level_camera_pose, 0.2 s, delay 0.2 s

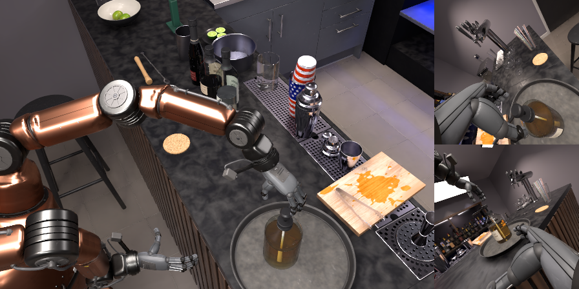R -158 956 516, 61 14 78, 79 -2 -61, 81, tips 12 -31 89, 18 110 90, 3 111 91, -11 111 88. L 107 789 518, -1 100 0, -83 -1 56, 64, tips 12 -1 104, 18 -77 105, 3 -78 106, -10 -78 102. Camera 1055, -4 74 67, 100 5 0
R460739379561514578579498439081t500500500i500500500m500500500r500500500 L527697380499600500417499556064t500500500i500500500m500500500r500500500

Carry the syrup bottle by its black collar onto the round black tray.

Rr500500501 L507687383499600499417499556064i500499500
